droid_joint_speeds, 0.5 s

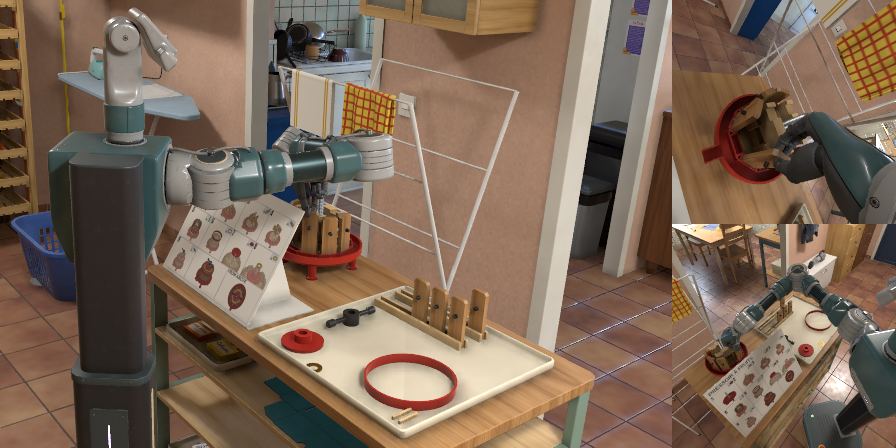R joints 105 71 -113 109 54 -69 62, 545 -358 183, -7 -16 -98, 95 -30 -1, 6, tips 15 35 124, 24 57 125, 6 56 125, -10 43 56, -22 42 50. Torso joints 749. Base. Camera -1501 -371 903, 94 -3 -35, -1 -100 5

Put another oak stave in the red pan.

[-0.05, -0.01, -0.01, -0.01, -0.04, 0.04, 0.04, 1.00, 0.000, 0.000, 0.000, 0.000, 0.000, 0.000, 0.000, 0.000, 0.000, 0.000, 0.000, 0.000, 0.000, 0.000, 0.000, 0.000, 0.000, 0.000, 0.000]
